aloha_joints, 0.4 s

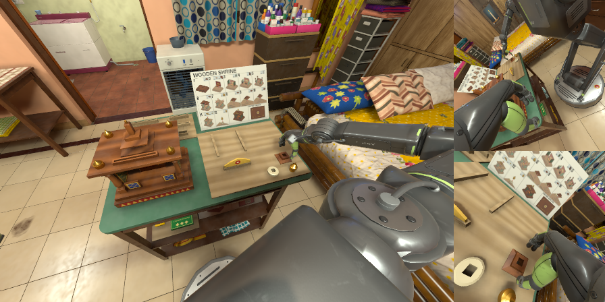R joints 78 107 -105 113 -124 33 -137, 331 -536 826, -1 0 -100, 95 -30 -1, 65, tips 15 7 125, 24 87 126, 6 87 126, -10 40 66, -21 39 59. L joints 123 71 -113 102 137 -86 -73, 367 290 1040, -2 1 -100, 23 97 0, 33, tips 15 -23 124, 24 -71 125, 6 -71 126, -10 -40 66, -21 -39 60. Torso joints 383. Base. Head -34 48. Camera 86 -45 1351, 56 -37 -74, -56 -83 0
[2.148, 1.241, -1.976, 1.780, 2.397, -1.502, -1.272, 0.35, 0.015, -0.023, 0.124, 0.024, -0.071, 0.125, 0.006, -0.071, 0.126, -0.010, -0.040, 0.066, -0.021, -0.039, 0.060, 1.368, 1.873, -1.838, 1.966, -2.173, 0.580, -2.394, 0.68, 0.015, 0.007, 0.125, 0.024, 0.087, 0.126, 0.006, 0.087, 0.126, -0.010, 0.040, 0.066, -0.021, 0.039, 0.059, 0.383, 0.000, 0.000, 0.000, -0.593, 0.837]

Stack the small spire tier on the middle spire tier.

[2.148, 1.241, -1.976, 1.780, 2.397, -1.502, -1.272, 0.35, 0.016, -0.023, 0.124, 0.024, -0.070, 0.126, 0.006, -0.071, 0.126, -0.010, -0.040, 0.066, -0.021, -0.039, 0.059, 1.365, 1.849, -1.896, 1.951, -2.248, 0.531, -2.316, 0.49, 0.015, 0.019, 0.125, 0.024, 0.076, 0.126, 0.006, 0.075, 0.126, -0.010, 0.040, 0.065, -0.021, 0.039, 0.059, 0.383, 0.000, 0.000, 0.000, -0.590, 0.837]
